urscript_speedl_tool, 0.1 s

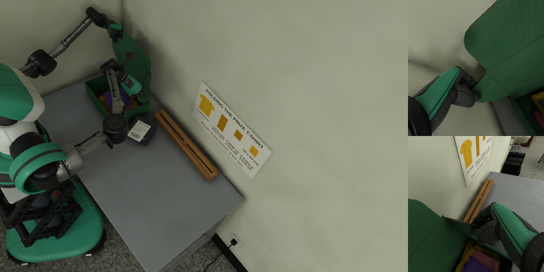R -67 1262 1083, 27 79 55, 74 20 -65, 0, tips 16 43 122, 21 55 125, 4 58 124, -13 63 122, -28 55 109. L -230 1260 1388, 1 100 2, -74 2 -67, 0, tips 16 -40 124, 21 -52 125, 4 -52 124, -12 -52 122, -27 -50 109. Base. Camera 1534, 16 82 54, 98 -19 0

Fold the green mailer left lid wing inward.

speedl(in_tool([0.000, 0.000, 0.000, 0.00, 0.00, 0.00]), a=5) # right
rq_move(253) # right
set_thumb([0.000, 0.000, 0.000]) # right
set_index([0.000, 0.000, 0.000]) # right
set_middle([0.000, 0.000, 0.000]) # right
set_ring([0.000, 0.000, 0.000]) # right
set_little([0.000, 0.000, 0.000]) # right
speedl(in_tool([-0.001, 0.010, -0.001, -0.06, -0.01, -0.29]), a=5) # left
rq_move(255) # left
set_thumb([0.000, 0.000, 0.000]) # left
set_index([0.000, 0.000, 0.000]) # left
set_middle([0.000, 0.000, 0.000]) # left
set_ring([0.000, 0.000, 0.000]) # left
set_little([0.000, 0.000, 0.000]) # left
set_base([0.000, 0.000, 0.00])
